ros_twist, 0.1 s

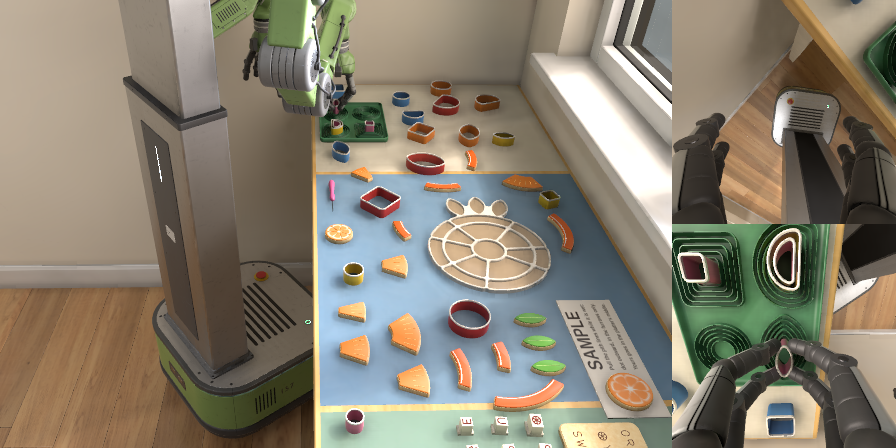R 349 21 41, 0 0 -100, -82 57 0, 6, tips 19 -10 146, 18 12 146, -18 11 147, -18 -11 146. L 239 186 67, 0 0 -100, 11 -99 0, 126, tips 18 74 147, 18 -74 147, -18 -74 147, -18 74 147. Base. Camera -647 -1241 825, 50 63 -60, 79 -61 2

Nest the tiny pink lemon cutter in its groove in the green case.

right_twist: {linear: {x: 0.000, y: -0.004, z: -0.020}, angular: {x: 0.00, y: 0.00, z: 0.00}}
right_gripper: {position: 0.000}
right_thumb: {thumb_x: 0.000, thumb_y: 0.000, thumb_z: 0.000}
right_index: {index_x: 0.000, index_y: 0.000, index_z: 0.000}
right_middle: {middle_x: 0.000, middle_y: 0.000, middle_z: 0.000}
right_ring: {ring_x: 0.000, ring_y: 0.000, ring_z: 0.000}
left_twist: {linear: {x: 0.000, y: 0.000, z: 0.000}, angular: {x: 0.00, y: 0.00, z: 0.00}}
left_gripper: {position: 0.126}
left_thumb: {thumb_x: 0.000, thumb_y: 0.000, thumb_z: 0.000}
left_index: {index_x: 0.000, index_y: 0.000, index_z: 0.000}
left_middle: {middle_x: 0.000, middle_y: 0.000, middle_z: 0.000}
left_ring: {ring_x: 0.000, ring_y: 0.000, ring_z: 0.000}
cmd_vel: {linear: {x: 0.000, y: 0.000}, angular: {z: 0.00}}
